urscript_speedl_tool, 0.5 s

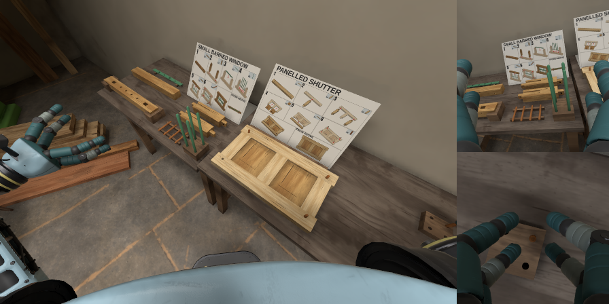R 766 581 131, 22 84 49, 91 0 -41, 25, tips 19 -21 131, 19 21 131, -19 21 131, -19 -21 131. L -353 316 280, 52 7 85, 82 25 -52, 112, tips 19 66 131, 19 -66 131, -19 -66 131, -19 66 131. Base. Camera 677, 0 83 56, 100 0 0

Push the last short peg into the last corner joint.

speedl(in_tool([-0.014, -0.001, 0.061, -0.01, 0.01, 0.02]), a=5) # right
rq_move(198) # right
set_thumb([0.000, 0.000, 0.000]) # right
set_index([0.000, 0.000, 0.000]) # right
set_middle([0.000, 0.000, 0.000]) # right
set_ring([0.000, 0.000, 0.000]) # right
speedl(in_tool([0.000, 0.000, 0.000, 0.00, 0.00, 0.00]), a=5) # left
rq_move(0) # left
set_thumb([0.000, 0.000, 0.000]) # left
set_index([0.000, 0.000, 0.000]) # left
set_middle([0.000, 0.000, 0.000]) # left
set_ring([0.000, 0.000, 0.000]) # left
set_base([0.000, 0.000, 0.000])
